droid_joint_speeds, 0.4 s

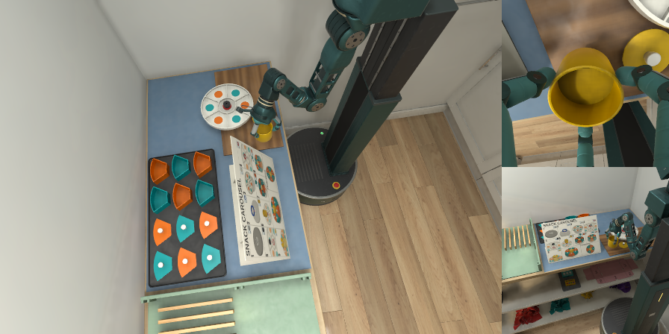R joints -10 4 142 24 -109 159, 364 92 99, 2 1 -100, -70 -71 -2, 72, tips 0 -44 152, 39 22 152, -38 22 152. Torso joints 694. Base. Camera 434 668 1117, 1 -37 -93, -99 14 -6

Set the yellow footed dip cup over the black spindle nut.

[0.52, 0.37, -0.15, 0.08, -0.09, 0.01, 0.62, 0.000, 0.000, 0.000, 0.000, 0.000, 0.000, 0.000, 0.000, 0.000, 0.000, 0.000, 0.000, 0.000]
